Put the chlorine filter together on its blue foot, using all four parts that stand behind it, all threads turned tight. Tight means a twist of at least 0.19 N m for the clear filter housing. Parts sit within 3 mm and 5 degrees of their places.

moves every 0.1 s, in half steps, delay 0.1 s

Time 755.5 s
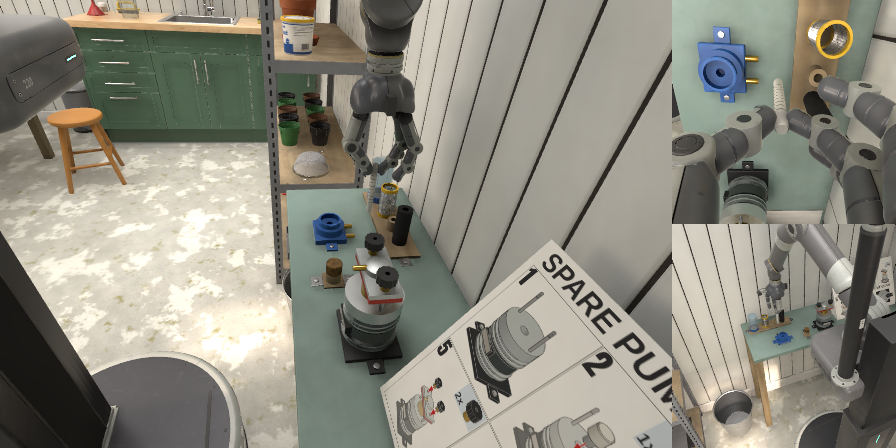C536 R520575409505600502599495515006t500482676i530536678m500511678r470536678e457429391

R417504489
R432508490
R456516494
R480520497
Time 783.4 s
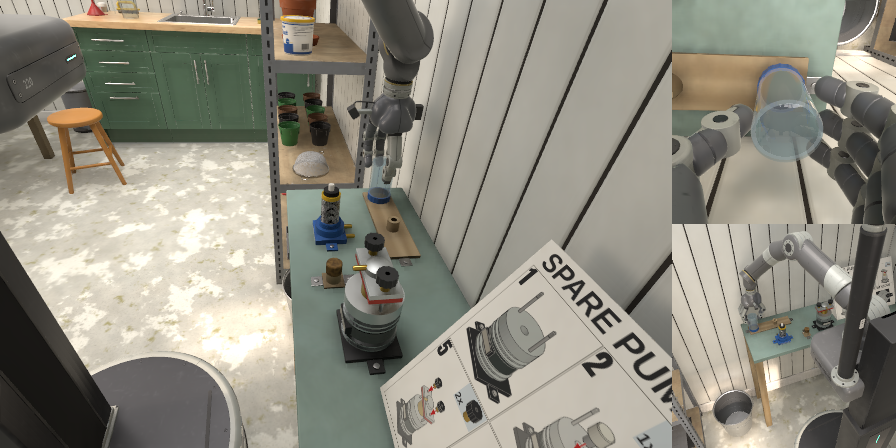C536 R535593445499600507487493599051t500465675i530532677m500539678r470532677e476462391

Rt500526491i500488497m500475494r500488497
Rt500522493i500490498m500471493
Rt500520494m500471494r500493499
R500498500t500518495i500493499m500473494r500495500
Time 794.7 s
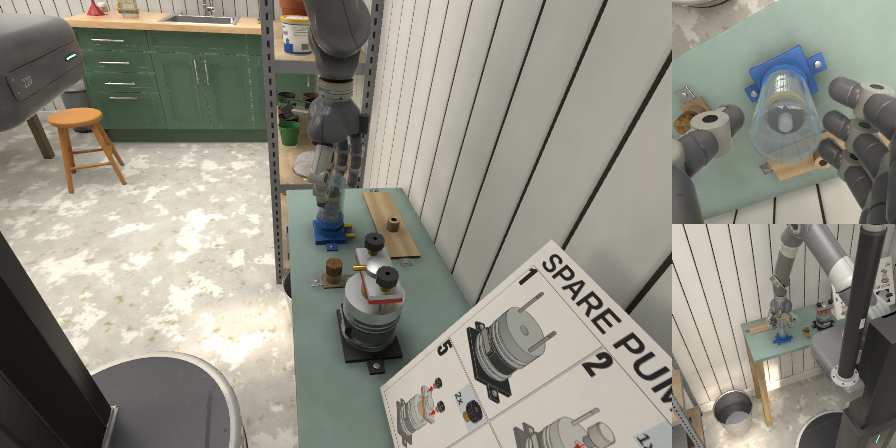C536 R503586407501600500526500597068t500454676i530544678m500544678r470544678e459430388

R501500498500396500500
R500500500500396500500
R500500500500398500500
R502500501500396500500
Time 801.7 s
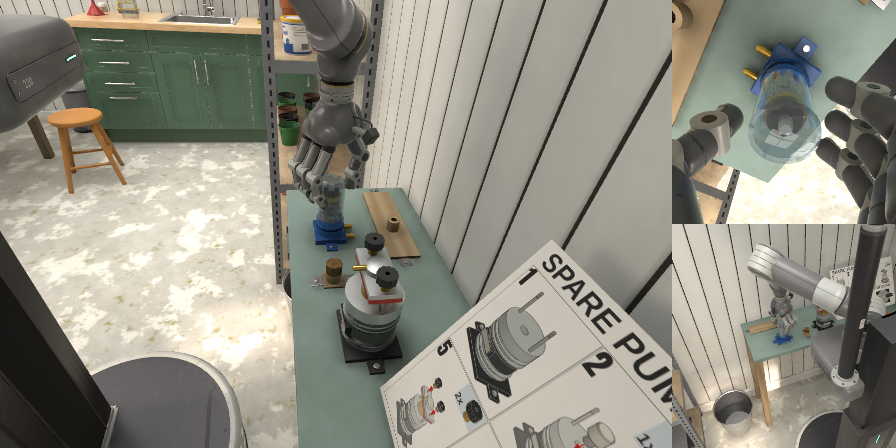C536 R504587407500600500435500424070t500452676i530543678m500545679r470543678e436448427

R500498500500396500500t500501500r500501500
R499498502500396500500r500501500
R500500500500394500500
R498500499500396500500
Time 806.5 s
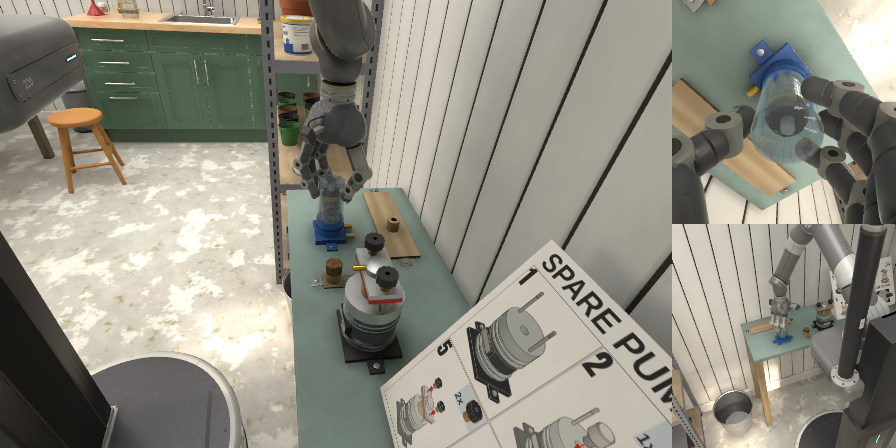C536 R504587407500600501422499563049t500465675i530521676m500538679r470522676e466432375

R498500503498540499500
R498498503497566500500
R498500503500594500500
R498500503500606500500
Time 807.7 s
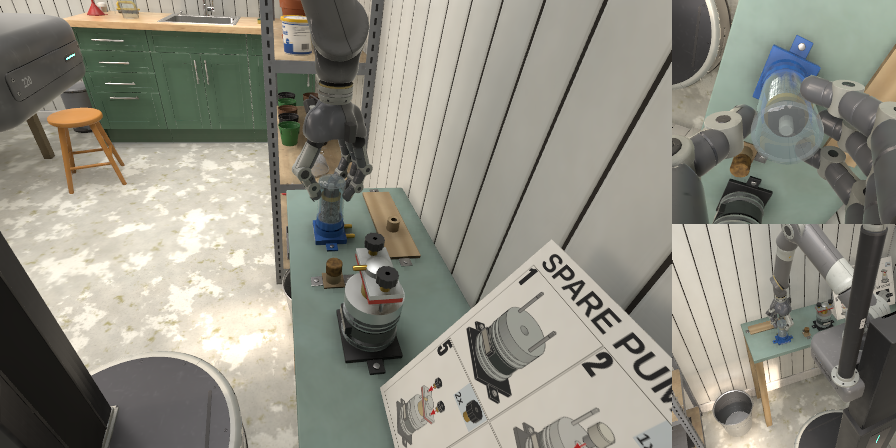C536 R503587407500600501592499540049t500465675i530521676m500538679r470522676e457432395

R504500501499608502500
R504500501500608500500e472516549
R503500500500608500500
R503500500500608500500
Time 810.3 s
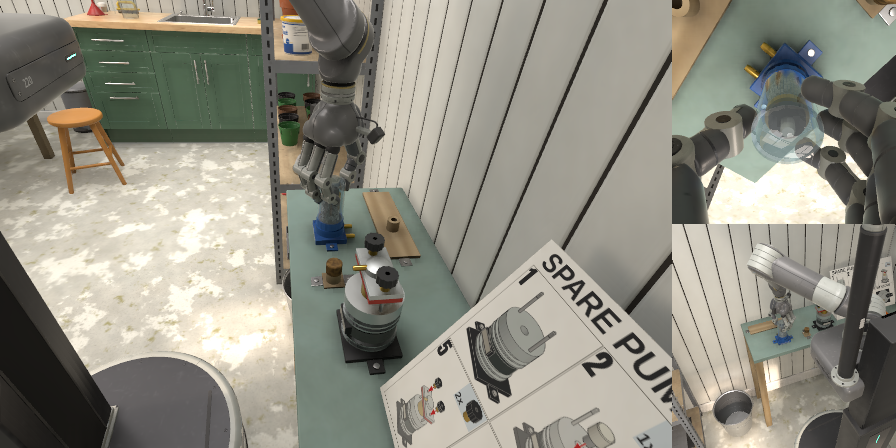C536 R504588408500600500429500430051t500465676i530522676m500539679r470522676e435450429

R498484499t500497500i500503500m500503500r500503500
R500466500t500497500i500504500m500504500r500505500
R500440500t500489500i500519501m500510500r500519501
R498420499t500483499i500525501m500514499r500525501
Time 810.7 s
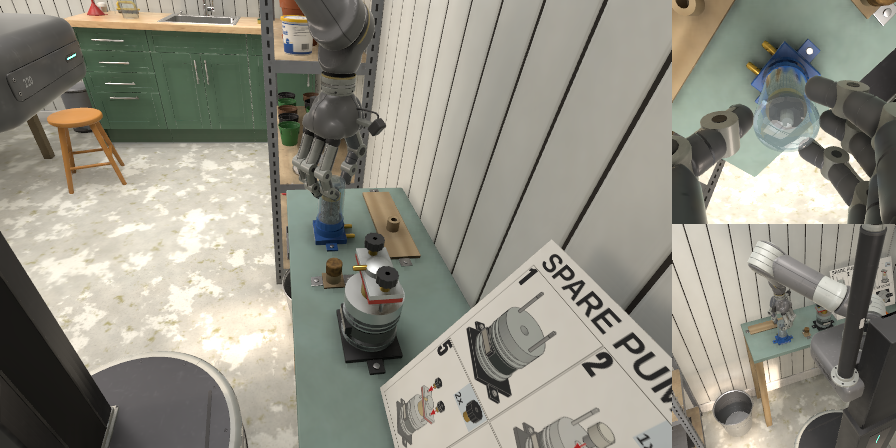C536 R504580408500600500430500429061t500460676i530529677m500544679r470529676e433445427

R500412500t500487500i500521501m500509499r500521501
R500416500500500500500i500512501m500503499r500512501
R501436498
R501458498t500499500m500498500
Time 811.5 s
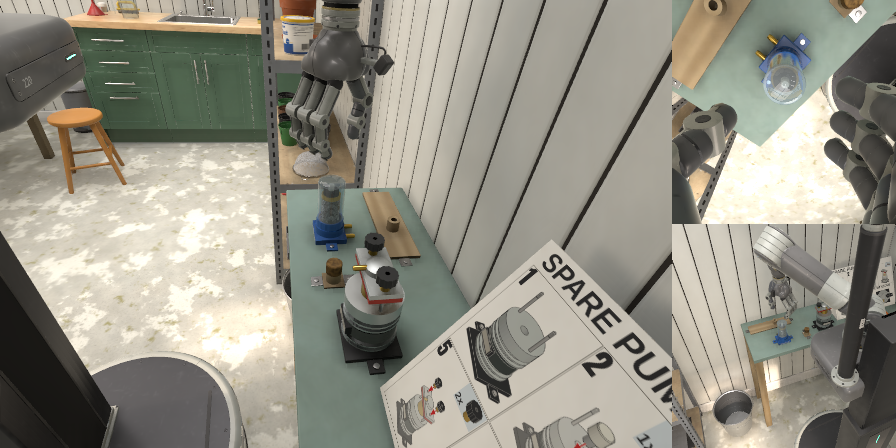C536 R504560407501600500430500429080t500447676i530550678m500551678r470550678e425433423

hold
hold
hold
hold
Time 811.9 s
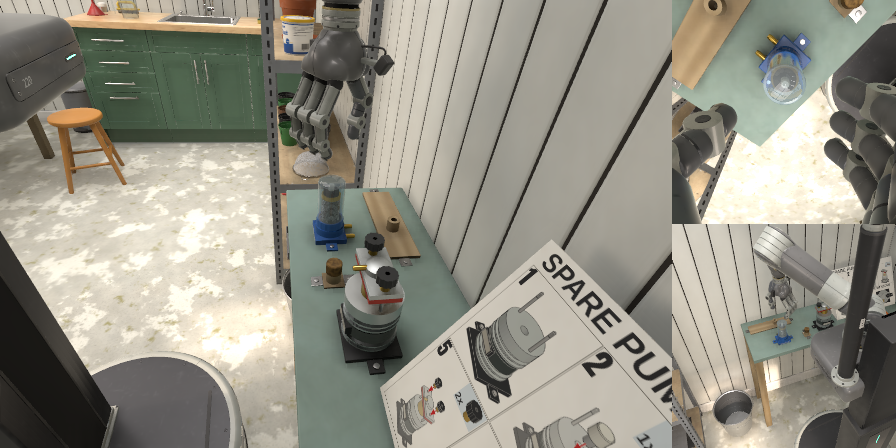C536 R504560407501600500430500429080t500447676i530550678m500551678r470550678e425433423

hold
hold
hold
hold
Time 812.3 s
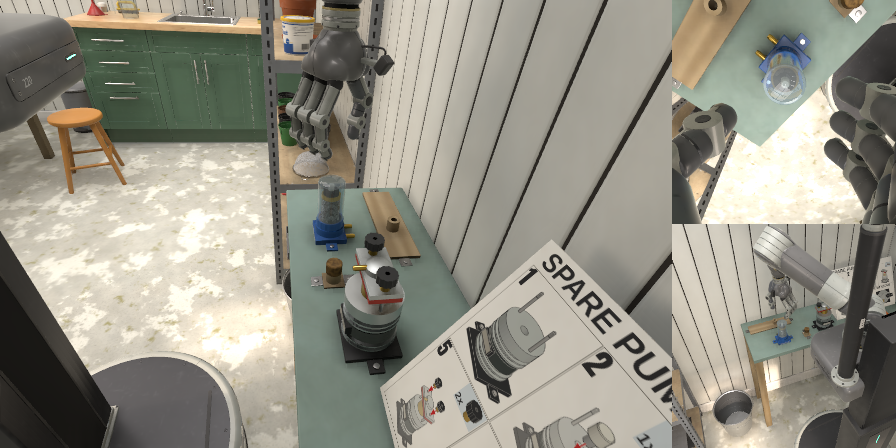C536 R504560408501600500430500429080t500447676i530550678m500551678r470550678e425433423

done
